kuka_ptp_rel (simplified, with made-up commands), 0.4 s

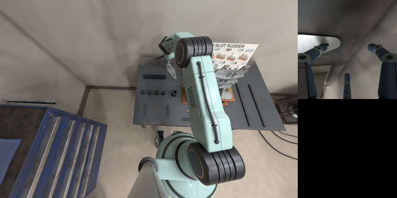R joints -12 61 63 -43 37 55, 704 51 807, 38 -32 -87, 89 -12 44, 113, tips 0 -64 146, 56 32 147, -57 32 146. Torso joints 276. Base. Camera 29 213 1501, 37 2 -93, 5 -100 0

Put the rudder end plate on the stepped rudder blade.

PTP_REL {A1 -2.76, A2 -0.45, A3 1.11, A4 -1.19, A5 1.12, A6 3.45}
GRIP(114.7)
